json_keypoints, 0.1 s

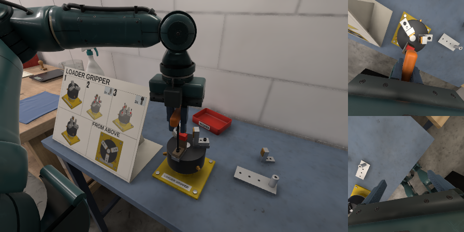R 346 -186 216, 0 -1 -100, -63 -77 0, 110. L 385 219 220, 0 -1 -100, 29 -96 1, 18. Base. Head 33 33. Camera 104 48 467, 70 45 -55, 54 -84 0
{"right": {"points": [345.2, -185.0, 336.1, 386.9, -135.8, 215.8, 304.5, -236.4, 216.4]}, "left": {"points": [384.6, 220.3, 340.4, 390.6, 201.0, 220.6, 379.6, 236.9, 220.1]}, "base": [0.0, 0.0, 0.000], "head": [0.573, 0.583]}

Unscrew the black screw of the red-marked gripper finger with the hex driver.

{"right": {"points": [345.5, -185.1, 336.3, 387.2, -135.9, 216.0, 304.8, -236.5, 216.5]}, "left": {"points": [385.1, 219.8, 338.3, 393.3, 211.4, 218.5, 378.0, 224.9, 218.2]}}
